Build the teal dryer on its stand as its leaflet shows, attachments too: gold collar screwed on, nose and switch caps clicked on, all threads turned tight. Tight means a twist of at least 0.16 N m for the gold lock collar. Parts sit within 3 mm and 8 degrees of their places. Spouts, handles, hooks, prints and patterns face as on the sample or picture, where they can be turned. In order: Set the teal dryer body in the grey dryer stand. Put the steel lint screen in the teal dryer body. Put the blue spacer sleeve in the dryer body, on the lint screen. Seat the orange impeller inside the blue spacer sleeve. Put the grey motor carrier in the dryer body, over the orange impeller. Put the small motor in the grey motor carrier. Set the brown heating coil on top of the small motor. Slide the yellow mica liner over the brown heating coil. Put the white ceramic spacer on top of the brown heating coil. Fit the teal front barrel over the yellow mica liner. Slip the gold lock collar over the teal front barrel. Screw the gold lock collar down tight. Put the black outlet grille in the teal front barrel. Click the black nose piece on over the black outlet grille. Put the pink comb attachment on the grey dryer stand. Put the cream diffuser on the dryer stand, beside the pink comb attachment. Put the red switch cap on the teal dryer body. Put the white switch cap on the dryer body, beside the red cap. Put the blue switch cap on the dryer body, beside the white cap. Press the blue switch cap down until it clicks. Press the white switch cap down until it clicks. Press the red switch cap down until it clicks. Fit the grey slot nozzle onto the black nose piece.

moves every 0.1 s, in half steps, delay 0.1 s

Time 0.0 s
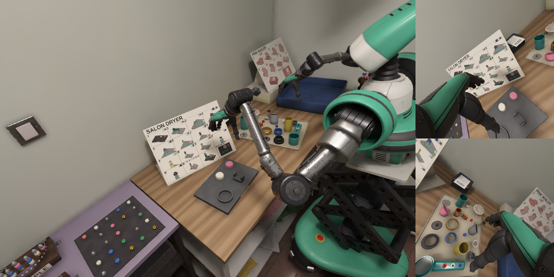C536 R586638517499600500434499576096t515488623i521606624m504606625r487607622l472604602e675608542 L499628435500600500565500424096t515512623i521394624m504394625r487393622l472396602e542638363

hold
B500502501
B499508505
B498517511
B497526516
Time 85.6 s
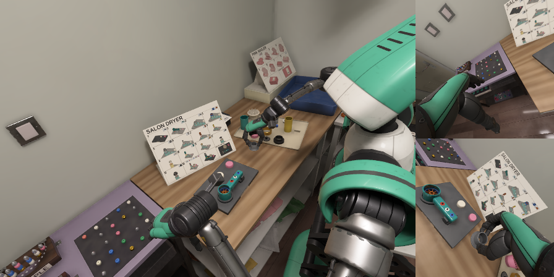C536 R523657444500600500406500534024t515525624i524565625m506564625r490543556l478541551e615611488 L461628325500600500586500448096t515512623i521394624m504394625r487393622l472396602e524638270

R430504419t501508498e384504470
R430504419500504500500e388504461
R428506420500504500500e391504451
R428508420499504502500e400506443
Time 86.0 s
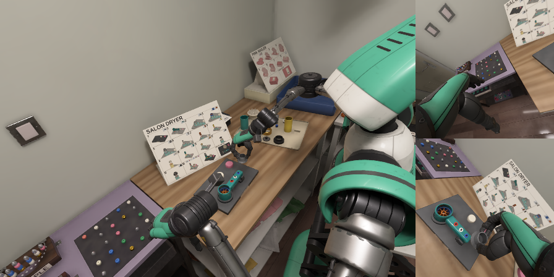C536 R510658428500600500407500537024t515526624i524565625m506564625r490543556l478541551e596611482 L461628325500600500586500448096t515512623i521394624m504394625r487393622l472396602e524638270

R429512421499504502500e410508438
R431516421499504502500e418510432
R436524427500504500500e427512429
R450532444e447516441
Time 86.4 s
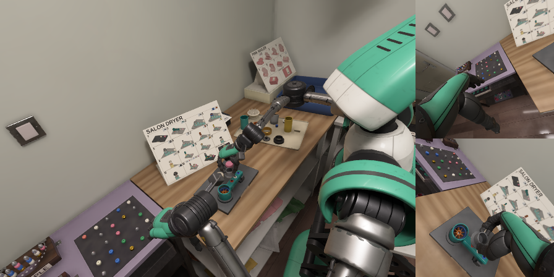C536 R494662411500600500408500540024t516526624i524565625m506564625r490543556l478541551e576613469 L461628325500600500586500448096t515512623i521394624m504394625r487393622l472396602e524638270

R466538461499502502500e466518459
R482538482
R495528496
R500514500
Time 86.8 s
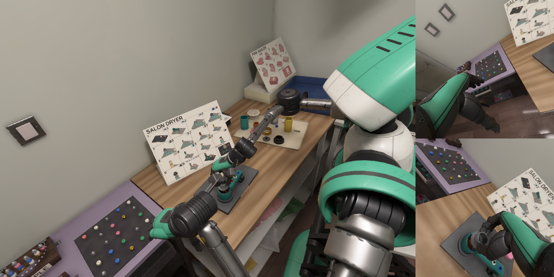C536 R487670404500600500409500541024t516526624i524565625m506564625r490543556l478541551e567617459 L461628325500600500586500448096t515512623i521394624m504394625r487393622l472396602e524638270

R502504501
hold
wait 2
R502504501
R502508501501500498500
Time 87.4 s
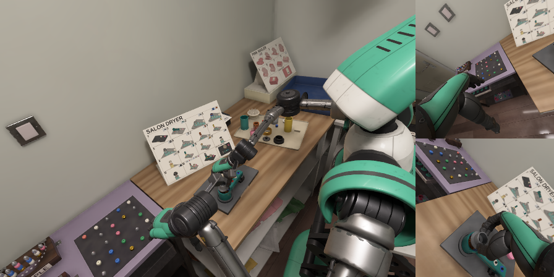C536 R488671404499600500409499541024t516526624i524565625m506564625r490543556l478541551e568617459 L461628325500600500586500448096t515512623i521394624m504394625r487393622l472396602e524638270

R502510499
R501510498
R500510500
R500510500
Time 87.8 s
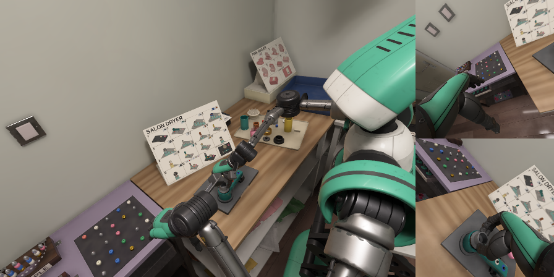C536 R488673404500600500409500541024t516526624i524565625m506564625r490543556l478541551e567619459 L461628325500600500586500448096t515512623i521394624m504394625r487393622l472396602e524638270

R500510500
R500510500
hold
hold
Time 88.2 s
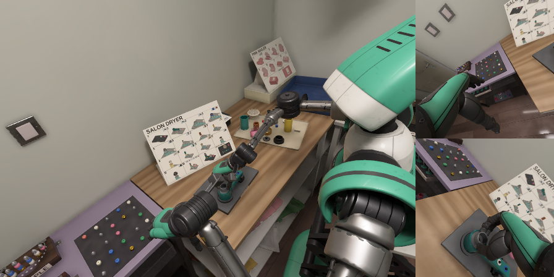C536 R488675404500600500409500541024t516526624i524565625m506564625r490543556l478541551e567619459 L461628325500600500586500448096t515512623i521394624m504394625r487393622l472396602e524638270

hold
R502500501t500504499i500498499m500498499
R502502501t500499500i500499500m500499500
Ri500501500m500501500
